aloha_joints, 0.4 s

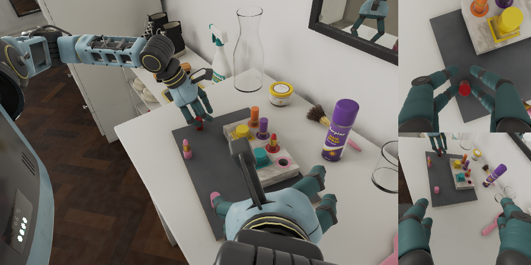R joints 28 36 -8 136 73 -94 62, 424 -110 252, 39 64 -67, 92 -23 32, 112, tips 19 -66 131, 19 66 131, -19 66 131, -19 -66 131. L joints 6 73 -17 123 62 -68 109, 455 309 54, 39 -13 -91, -31 -95 0, 17, tips 19 16 131, 19 -18 131, -19 -18 131, -19 18 131. Torso joints 621. Camera 305 -282 572, 16 71 -69, 95 -31 -10
[0.098, 1.267, -0.292, 2.146, 1.074, -1.180, 1.910, 0.16, 0.019, 0.016, 0.131, 0.019, -0.018, 0.131, -0.019, -0.018, 0.131, -0.019, 0.018, 0.131, 0.492, 0.628, -0.139, 2.374, 1.275, -1.636, 1.088, 1.00, 0.019, -0.066, 0.131, 0.019, 0.066, 0.131, -0.019, 0.066, 0.131, -0.019, -0.066, 0.131, 0.621]

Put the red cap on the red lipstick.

[0.097, 1.263, -0.295, 2.144, 1.069, -1.178, 1.909, 0.01, 0.019, 0.006, 0.131, 0.019, -0.010, 0.131, -0.019, -0.016, 0.131, -0.019, 0.019, 0.131, 0.492, 0.628, -0.139, 2.374, 1.275, -1.636, 1.087, 1.00, 0.019, -0.066, 0.131, 0.019, 0.066, 0.131, -0.019, 0.066, 0.131, -0.019, -0.066, 0.131, 0.621]
